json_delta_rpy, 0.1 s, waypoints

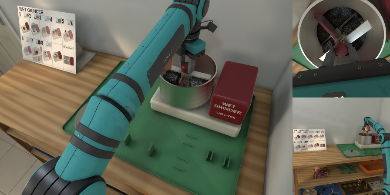R 857 135 195, 0 0 -100, -23 -97 0, 35. Base. Camera 383 -163 667, 43 50 -75, 67 -74 -10

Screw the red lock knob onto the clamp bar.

{"arm": {"position": {"x": -0.6, "y": -0.5, "z": 0.5}, "rotation": {"roll": -0.1, "pitch": 0.0, "yaw": -31.4}, "grip": 0.00}, "base": {"forward": -0.1, "left": 0.0, "turn_left": 0.0}}
